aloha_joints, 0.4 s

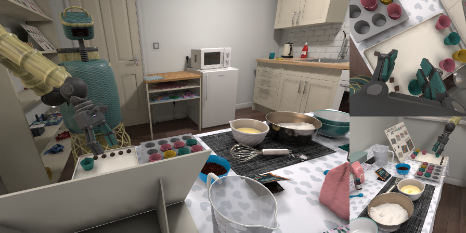R joints 146 26 29 116 -65 -30 33, 740 -115 90, 38 19 -91, 45 -89 0, 59. Torso joints 398. Base. Camera 1374 -229 424, -77 53 -37, 58 81 -5
[2.546, 0.449, 0.507, 2.019, -1.127, -0.523, 0.580, 0.53, 0.398, 0.000, 0.000, 0.000]

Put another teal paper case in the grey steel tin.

[2.594, 0.551, 0.440, 2.076, -1.161, -0.537, 0.524, 0.53, 0.399, 0.000, 0.000, 0.000]
